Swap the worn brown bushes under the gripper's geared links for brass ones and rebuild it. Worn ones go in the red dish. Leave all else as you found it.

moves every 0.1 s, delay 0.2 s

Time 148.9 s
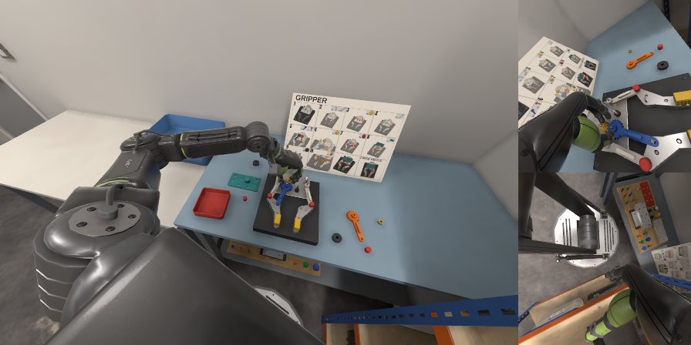C549 R554667195517576437478565573096t515488623i521606624m504606625r487607622l472604602e524592144 L528621348500600499403500476022t515471624i524434626m506434626r490460566l479461560e430577336 E533549

hold
L501503500e499498500
L501507500
L501509500
L501509499
L501507500
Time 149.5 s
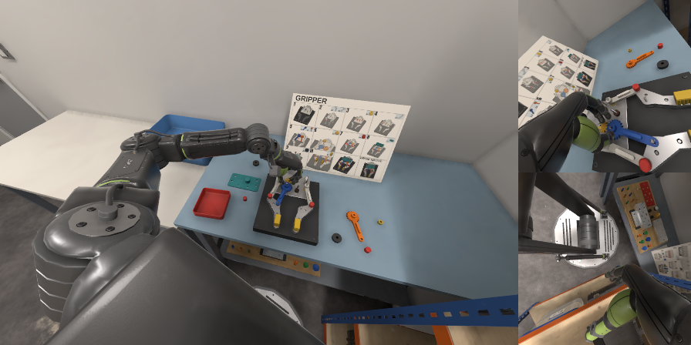C549 R554668195518576437478565573096t515488623i521606624m504606625r487607622l472604602e524592144 L528623348500600499403500475022t515471624i524434626m506434626r490460566l479461560e430577336 E533549

L501506500
L501505500
L500503500t500496501i500507500m500506500
L500501500
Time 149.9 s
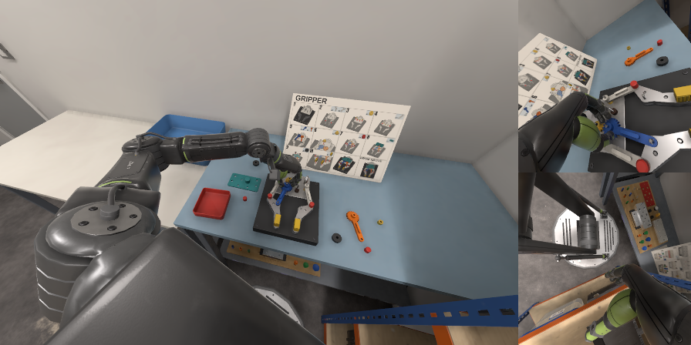C549 R554668195518576437478565573096t515488623i521606624m504606625r487607622l472604602e524592144 L528626348500600499403500476022t515471624i524434626m506434626r490460566l479461560e431579335 E533549

Lt500495500i500507499m500506499
Lt500493499i500507499m500506499
Li500506500m500505500
L501500500t500499500i499503500m500499500
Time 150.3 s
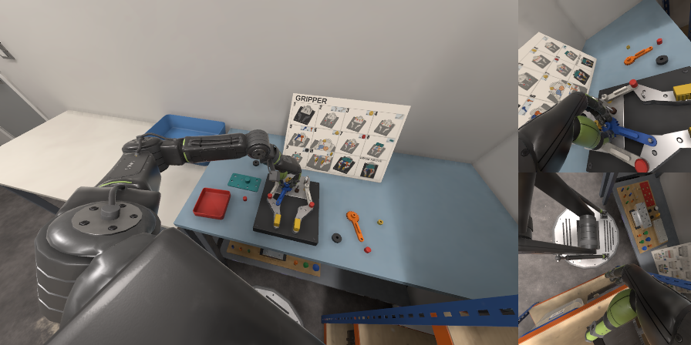C549 R554668195518576437478565573096t515488623i521606624m504606625r487607622l472604602e524592144 L528627348500600499403500476012t515468625i524441626m506440625r490460566l479461560e430579335 E533549

Lt501494498i499502499m500502498r500500499
Lt501488496i498503498m500505497r500500497l500500498
Lt501486495i499505497m500506497l501500497
L501498500t501490497i499504498m500505498r500500497
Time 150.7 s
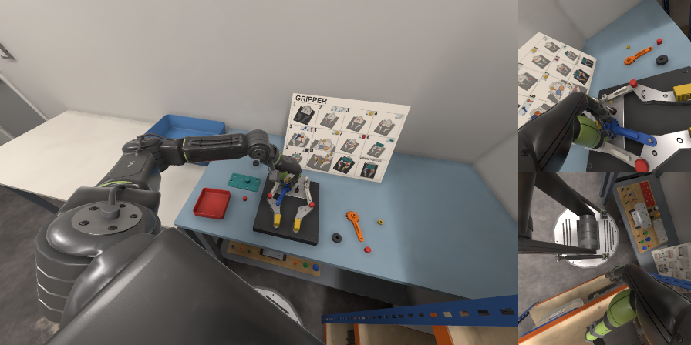C549 R554668195517576437478565573096t515488623i521606624m504606625r487607622l472604602e524592144 L528627348500600499403500476008t515466625i524444626m506442625r490460566l479461559e430579335 E533549

L501494500r500500497l501499497
L501488500i499505498
L501483500r500500497l500500498
L501483500t501490497l500500498
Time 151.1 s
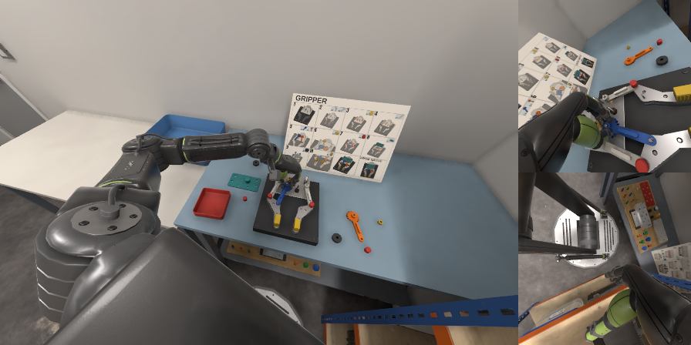C549 R554668195517576437478565573096t515488623i521606624m504606625r487607622l472604602e524592144 L528626348500600499403500476007t515465624i524444625m506442625r491460562l479460555e430579335 E533549

L501486500r499500497l500500498
L501492499t501489497m500506498l500499498
Lr500499498l500499498
L501499500
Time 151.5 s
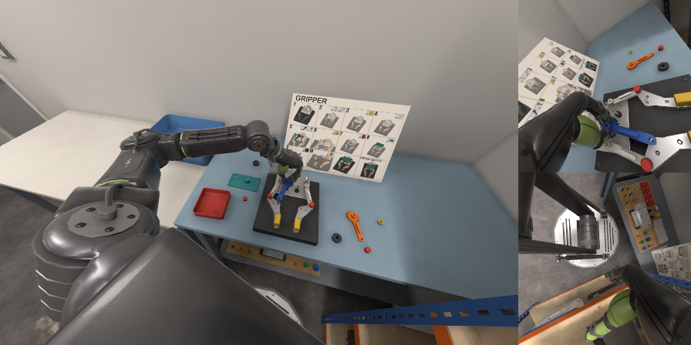C549 R554668195518576437478565573096t515488623i521606624m504606625r487607622l472604602e524592144 L528619348500600500403500476007t515465624i524444625m506442625r490460558l479460553e430577336 E533549

Lt501488496i498505498m499506497r500499499l500499499
L501498500r499499499
L502493500i498506498r499499499
L506487499t501488496r500498499
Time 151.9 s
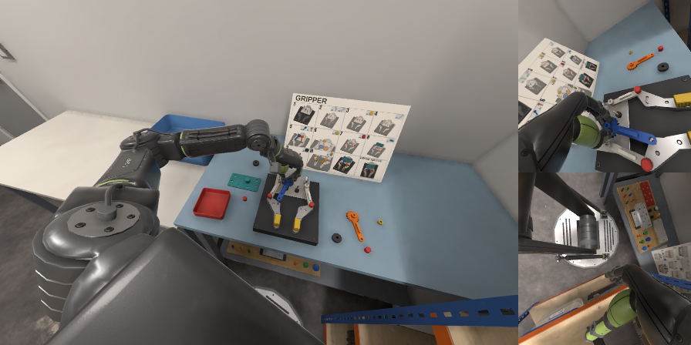C549 R554668195517576437478565573096t515488623i521606624m504606625r487607622l472604602e524592144 L528619348500600499403500476007t515464624i524444625m506442625r490459557l478459551e431576336 E533549

L517486495
L530490492t501487496m500507497
L543494489
L552497486
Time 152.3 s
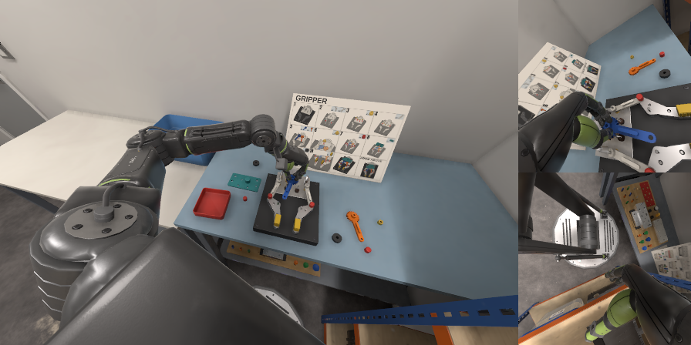C549 R554668195518576437478565573096t515488623i521606624m504606625r487607622l472604602e524592144 L535614346500600499403500475006t515464624i524444625m506442625r490457556l478458551e438577339 E533549

L554499485501501500500e553504507
L554500485
L552504486
L548511486
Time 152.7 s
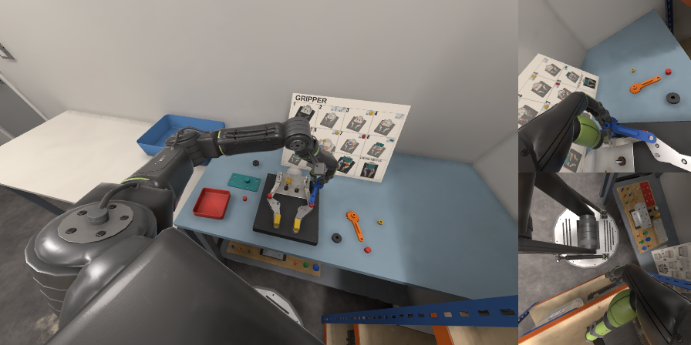C549 R554667195517576437478565573096t515488623i521606624m504606625r487607622l472604602e523592144 L558614340500600500403500476006t515464624i524444625m506442625r490457556l478458551e461579342 E533549

L534525491
L518538495
L506540498
L500535500
